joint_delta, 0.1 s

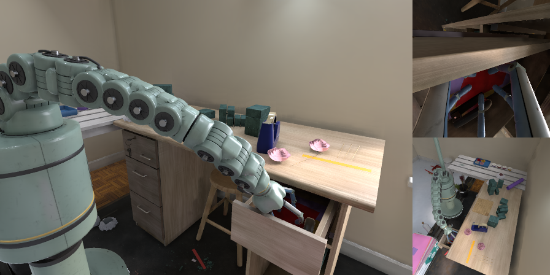R joints 74 33 -6 5 40 13 -35, 481 -614 24, 59 -21 -78, 40 -76 51, 55, tips 0 -30 189, 34 -11 191, 21 29 191, -21 29 192, -29 -9 190. Torso joints 25. Camera -151 -786 523, 74 58 -34, 62 -78 0

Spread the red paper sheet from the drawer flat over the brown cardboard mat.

R508509498493504502492516t500476505i500500500m500500501r500500500l479493504
